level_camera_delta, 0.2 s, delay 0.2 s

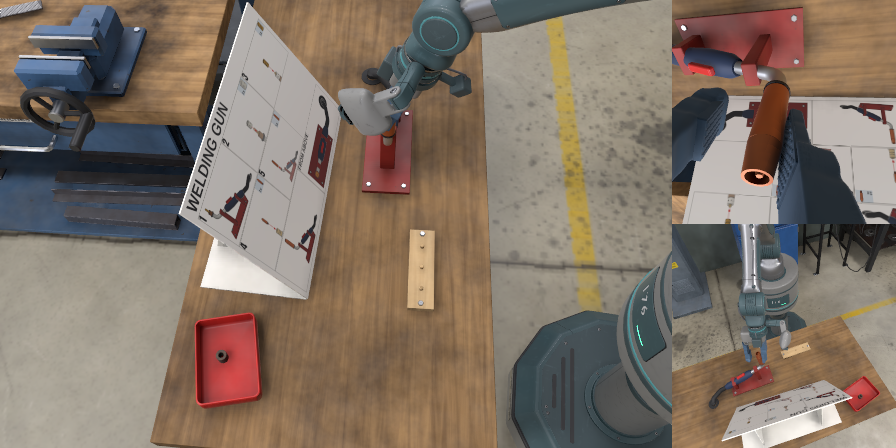R 37 728 602, -30 94 14, -45 -1 -89, 45. Base. Camera 928, -5 87 49, 100 6 0

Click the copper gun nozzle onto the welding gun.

R504480493500500500500 B500500500
